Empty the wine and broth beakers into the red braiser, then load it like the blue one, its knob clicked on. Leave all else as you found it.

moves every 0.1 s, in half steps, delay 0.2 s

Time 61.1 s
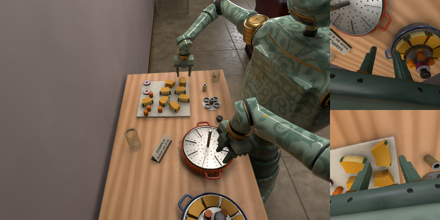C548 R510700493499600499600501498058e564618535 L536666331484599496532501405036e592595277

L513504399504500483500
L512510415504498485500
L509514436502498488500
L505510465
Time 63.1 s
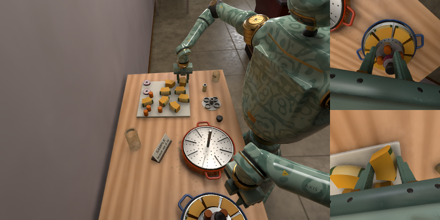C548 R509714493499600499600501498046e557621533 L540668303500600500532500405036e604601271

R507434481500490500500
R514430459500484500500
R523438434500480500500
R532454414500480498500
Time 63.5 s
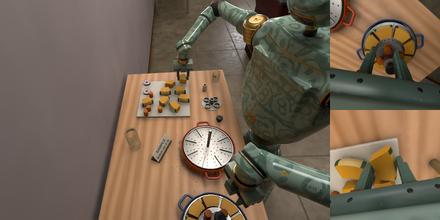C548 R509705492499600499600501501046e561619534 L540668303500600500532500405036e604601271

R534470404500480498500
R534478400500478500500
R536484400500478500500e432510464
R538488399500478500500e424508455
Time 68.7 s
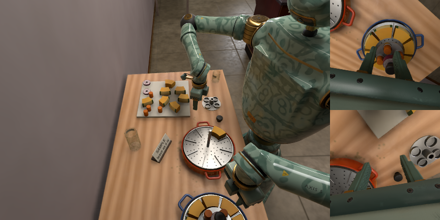C548 R523694429500600499541501591062e520621499 L540668303500600500532500405036e604601271

R450518588502480500500
R461520575500482500500
R472520555500486502500
R484512529
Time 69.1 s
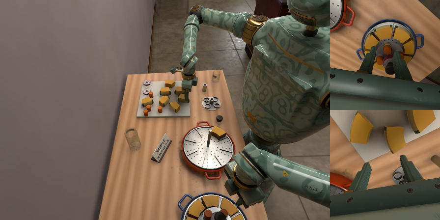C548 R511698450500600499525501597062e533619517 L540668303500600500532500405036e604601271

R495504509
hold
hold
R500522500500500500496
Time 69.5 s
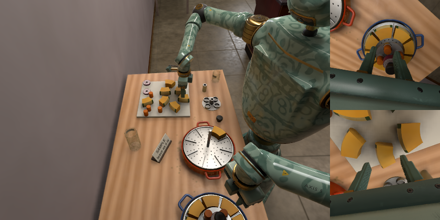C548 R508701456499600499520501598062e535619519 L540668303500600500532500405036e604601271

R500546500
R500556500500500500497
R500550500
R502536500500500500496
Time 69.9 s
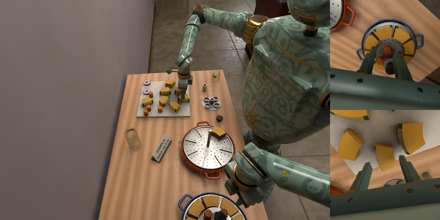C548 R508705456499600500520501598058e534621518 L540668303500600500532500405036e604601271

R502520500
R502508500500500500496
hold
R500500500500500500496
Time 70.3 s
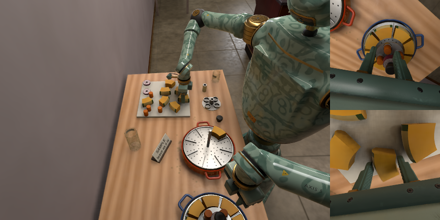C548 R508713456499600500521500598051e532624515 L540668303500600500532500405036e604601271

hold
R500494500500500500496
R500476500e503484506
R501456496e503478506
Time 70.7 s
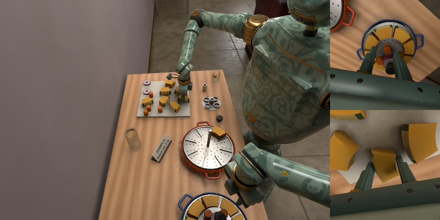C548 R508714456500600500521500598046e532625515 L540668303500600500532500405036e604601271

R502448475500506500500e493482495
R505450451500510500500e476486475
R507458424500512500500
R508464408500514500500
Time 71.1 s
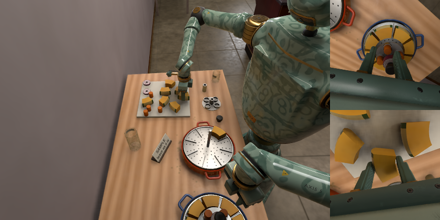C548 R509707454499600500522500597046e532621516 L540668303500600500532500405036e604601271

R511468397500516500500
R511470395500516500500
R511474395498516500500
R511474397498516500500e460496409
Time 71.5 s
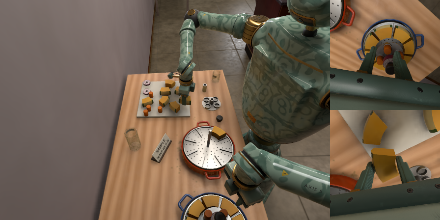C548 R511698433500600500533500594046e519620499 L540668303500600500532500405036e604601271

R511476395498516500500
R511474395500516500500
R511478395500516500500
R511478395498516500500
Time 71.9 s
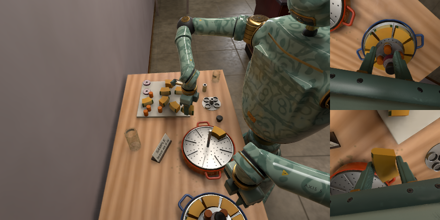C548 R513693411500600500544500590046e512620479 L540668303500600500532500405036e604601271

R511482395498516500500
R511484395498516500500
R511488395498516500500
R510494393498516500500
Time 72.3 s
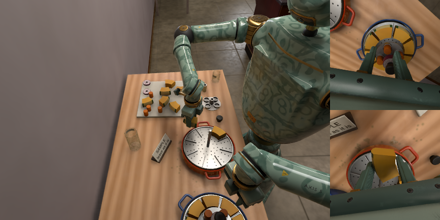C548 R514689391500600500554500584046e510620463 L540668303500600500532500405036e604601271

R511508397500514502500
R510520403498514502500
R507530424498512502500
R504534449498510500500
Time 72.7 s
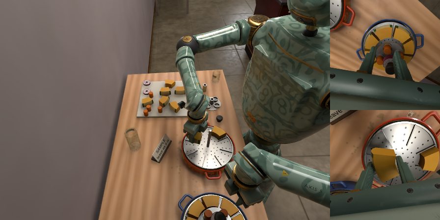C548 R517689369501600500563499578046e512622441 L540668303500600500532500405036e604601271

R500524476
hold
hold
hold
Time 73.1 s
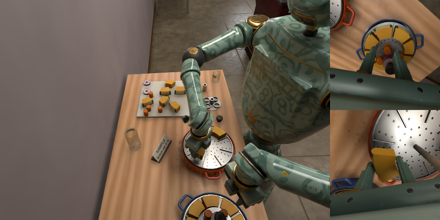C548 R518695357501600500568500573046e517627429 L540668303500600500532500405036e604601271

R502518500
R502536500
R502542502500502500500
R500534502
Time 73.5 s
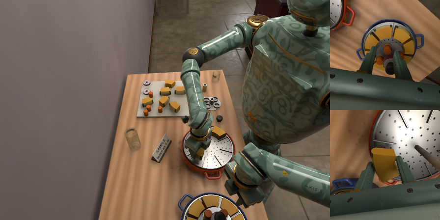C548 R518697357501600499568500573046e518629428 L540668303500600500532500405036e604601271

R500526500
R500516500
R502508500
hold
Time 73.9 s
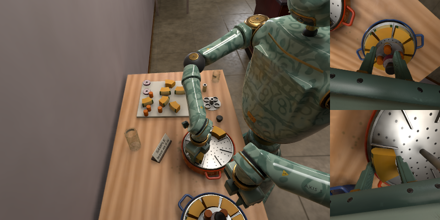C548 R518704357501600499569500572046e519633428 L540668303500600500532500405036e604601271

hold
R500500502500500500512
R500498502
R500496502
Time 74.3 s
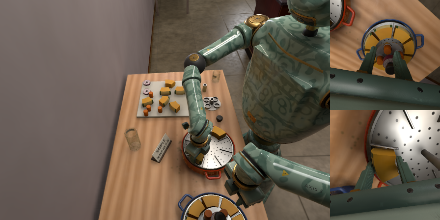C548 R518705357501600499569500572046e519633428 L540668303500600500532500405036e604601271

R500492500
R500472500
R500452502
R499448518500496502500
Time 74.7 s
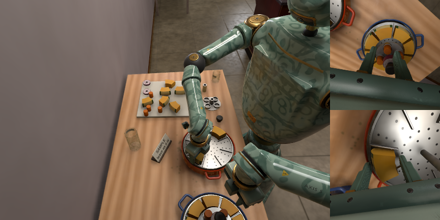C548 R518704357501600499569500572058e519633428 L540668303500600500532500405036e604601271

R496458539500490500504
R492472570500486500500
R488484597500484500500
R486492611500482500500
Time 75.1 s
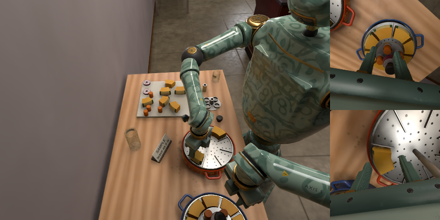C548 R517695361500600499566501575062e515627433 L540668303500600500532500405036e604601271

R487498613502480498500
R489500613502480500500
R489502613502482500500
R489504613502482500500
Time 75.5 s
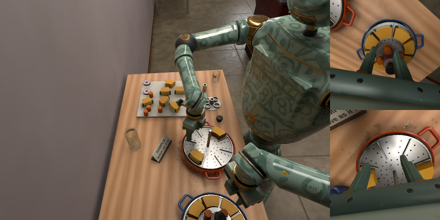C548 R515693382500600499556501583062e510623454 L540668303500600500532500405036e604601271

R487504613500480500500
R487506613500480500500
R487506613502482500500
R489506613502482500500
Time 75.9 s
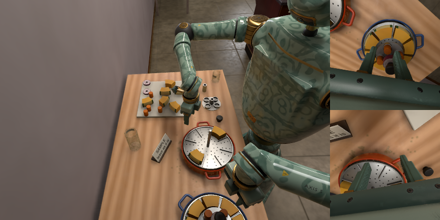C548 R512693409499600498542502591062e513621483 L540668303500600500532500405036e604601271

R487506613502482500500
R486506611502480500500e550484592
R488508611502480500500e558488588
R488508609500482500500e565492585
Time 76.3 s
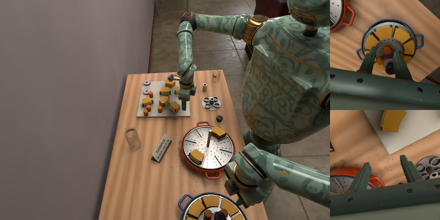C548 R509695429499600498532502595062e520619499 L540668303500600500532500405036e604601271

R488508611500482500500
R488512611502482500500
R487516605502482500500
R489518587500484500500
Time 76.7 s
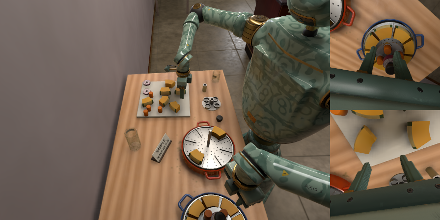C548 R506696453499600498518502598062e533617517 L540668303500600500532500405036e604601271

R492518566500488500500
R497512537
R500504512502498500500
hold
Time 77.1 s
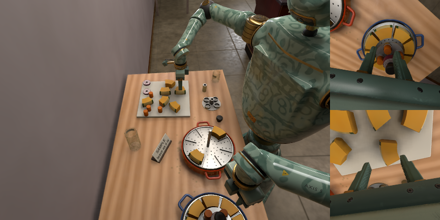C548 R504700472499600498507502600062e545618527 L540668303500600500532500405036e604601271

hold
R500522498502500502496
R500546498
R498556498500500502497
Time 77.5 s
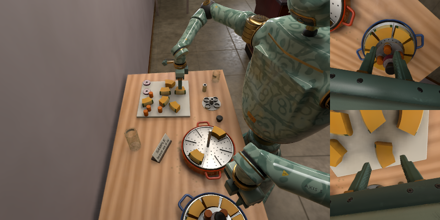C548 R504701473499600499506501600062e546619527 L540668303500600500532500405036e604601271

R500550498
R500534500500500500496
R502518500
R500508500500500500496
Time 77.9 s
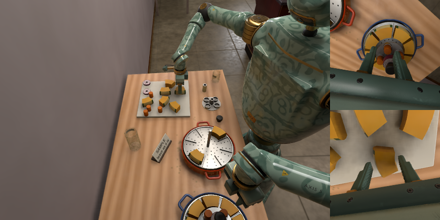C548 R504711473499600499506501600055e542621524 L540668303500600500532500405036e604601271

R500502500
R500498500500500500496
hold
R500494500500500500496
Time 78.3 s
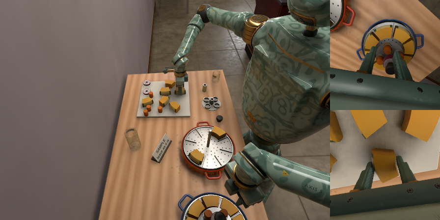C548 R504714473499600500506500600047e541622523 L540668303500600500532500405036e604601271

R500472500
R499444496
R489422481e503476504
R478412463e484472490
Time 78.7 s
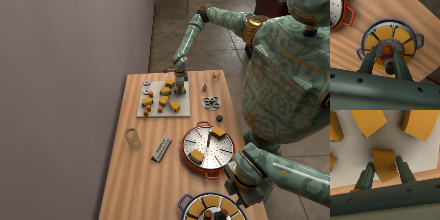C548 R504712473499600500506500600046e542621524 L540668303500600500532500405036e604601271

R465418441500498500500e459472468
R460432421
R462448409500498500500
R465458400500498500500
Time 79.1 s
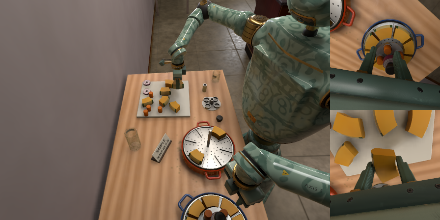C548 R499695466499600499505501600046e539616522 L540668303500600500532500405036e604601271

R472468395
R478476390500498500500
R485482389
R493484388
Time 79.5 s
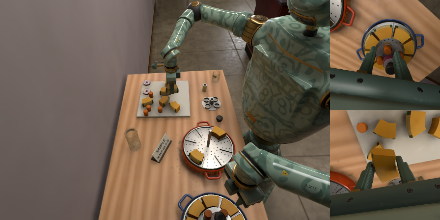C548 R492686445499600500504500600046e525612507 L540668303500600500532500405036e604601271

R502488389498498502500
R510492389e468494406
R518496388498498500500
R526498389
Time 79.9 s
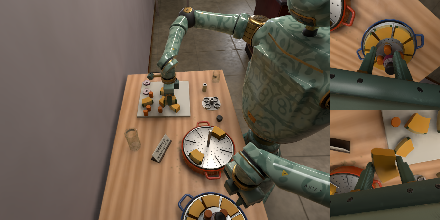C548 R490683421499600500503500600046e514612488 L540668303500600500532500405036e604601271

R534500392500498500500
R541502395
R549504398498498500500
R556506403
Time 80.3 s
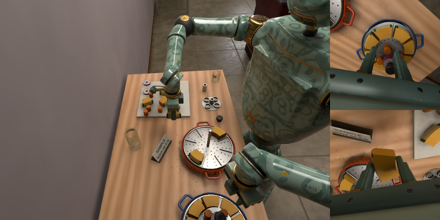C548 R495683398500600500501500600046e510612467 L540668303500600500532500405036e604601271

R563508408498498502500
R570510413
R575512418498498500500
R581516421
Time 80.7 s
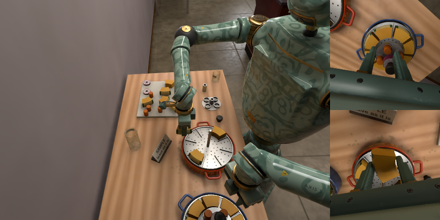C548 R506684377500600500500500600046e511614448 L540668303500600500532500405036e604601271

R584524429500498500500
R581530435500496500500
R563534448
R543534461
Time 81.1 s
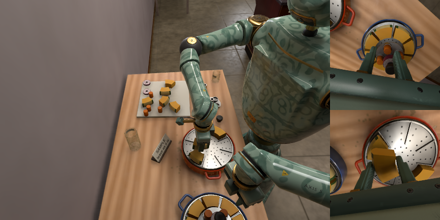C548 R525689358500600500499500600046e517619427 L540668303500600500532500405036e604601271

R521520481
R507506493
hold
R500498502
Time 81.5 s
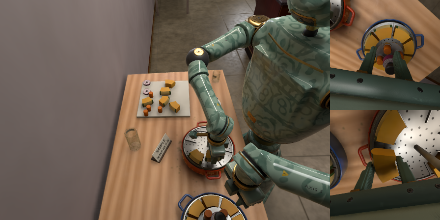C548 R533695351500600500498500600046e521623421 L540668303500600500532500405036e604601271

R500502502
R501518504
R501534504
R503538504
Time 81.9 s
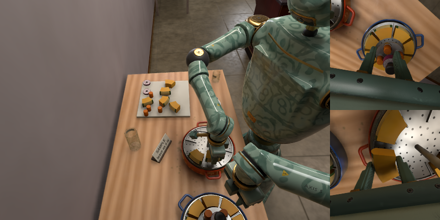C548 R533695351500600500498500600046e521623421 L540668303500600500532500405036e604601271

R500532502
R500526500
R500518500
R502510502
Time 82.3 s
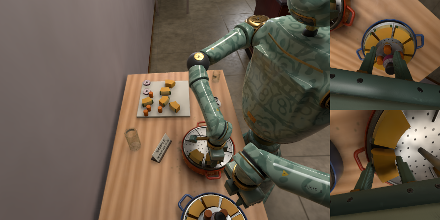C548 R533702352500600500498500600046e521628421 L540668303500600500532500405036e604601271

hold
hold
R500498500500500498512
R500496500
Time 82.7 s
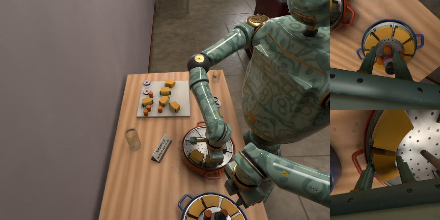C548 R533705352500600500498500600046e522629421 L540668303500600500532500405036e604601271

hold
R500492502
R500472502
R498452502
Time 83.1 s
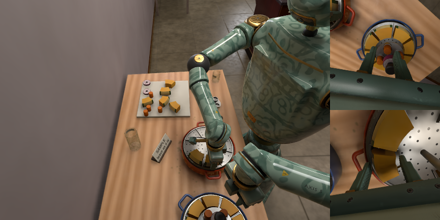C548 R533705352501600500498500600058e522629421 L540668303500600500532500405036e604601271

R485450510
R467458525
R445472551
R432484571500502500504
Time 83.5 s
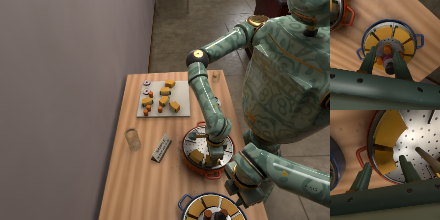C548 R531697353501600499498501600058e520624422 L540668303500600500532500405036e604601271

R428492588
R435496595
R442498600
R446500601
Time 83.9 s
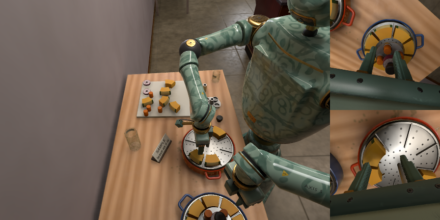C548 R518693366500600499499501600062e513620437 L540668303500600500532500405036e604601271

R451502604
R455504608
R461504607502502500500
R464504609
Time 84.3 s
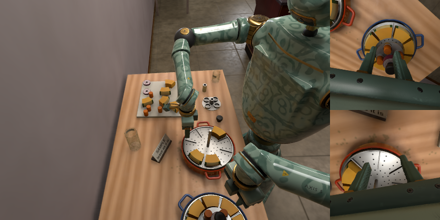C548 R506693390500600499499501600062e510618463 L540668303500600500532500405036e604601271

R466502608
R468504610
R472504609500502500500
R472506611
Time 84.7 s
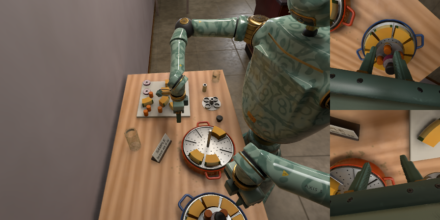C548 R498694413500600499500501600062e513617484 L540668303500600500532500405036e604601271

R474506613
R474506613
R476506611
R474508611
